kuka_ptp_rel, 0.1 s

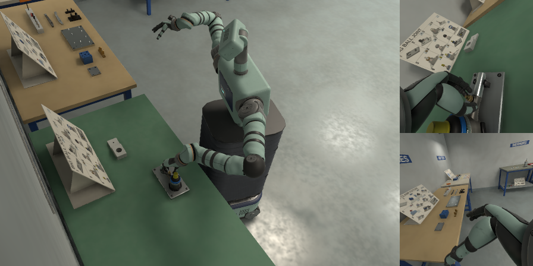R joints -38 84 79 141 -156 117 -79, 358 -459 1148, 78 9 -62, 1 -99 -13, 81, tips 13 -10 103, 18 89 104, 3 90 105. L joints 68 89 -75 126 68 -48 61, 460 266 880, -2 0 -100, -93 38 2, 21, tips 13 -22 105, 20 -56 105, 5 -56 105. Torso joints 213. Base. Camera 717 1206 2235, -25 -62 -74, -95 30 8

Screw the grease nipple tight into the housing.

R: PTP_REL {A1 0.01, A2 0.02, A3 0.09, A4 -0.04, A5 0.03, A6 0.06, A7 -0.06}
L: PTP_REL {A1 1.89, A2 -2.38, A3 -1.41, A4 1.32, A5 0.18, A6 -10.86, A7 16.23}
L: GRIP(16.4)
L: SET_thumb({thumb_x -0.1, thumb_y -1.9, thumb_z -0.5})
L: SET_middle({middle_x 0.0, middle_y 1.0, middle_z -0.5})
